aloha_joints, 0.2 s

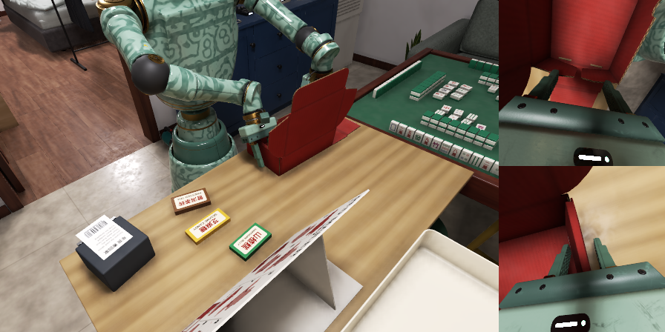R joints 89 20 -114 98 68 -85 128, 533 -94 805, 50 -12 -86, -14 -99 6, 44. L joints 61 21 -51 87 103 -137 4, 531 140 867, 0 0 -100, -100 10 0, 83. Torso joints 296. Base. Camera 1079 -636 1442, -58 49 -65, 68 73 -5
[1.066, 0.359, -0.882, 1.510, 1.804, -2.396, 0.064, 0.76, 1.560, 0.342, -1.994, 1.710, 1.191, -1.491, 2.228, 0.40, 0.296, 0.000, 0.000, 0.000]

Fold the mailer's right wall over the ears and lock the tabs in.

[1.048, 0.348, -0.873, 1.493, 1.764, -2.375, 0.033, 0.76, 1.564, 0.339, -2.003, 1.716, 1.173, -1.503, 2.253, 0.40, 0.296, 0.000, 0.000, 0.000]
